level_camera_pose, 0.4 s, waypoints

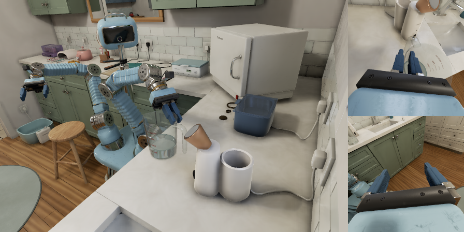R -749 388 983, 29 35 -89, -95 -2 -32, 94. L -17 366 628, 41 54 -73, -85 -7 -53, 16. Camera 495, -3 49 87, 100 6 0
R313597496529535411405498468094 L496591407541554427415493447016

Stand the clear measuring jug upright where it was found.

L496591407542554427416493446036
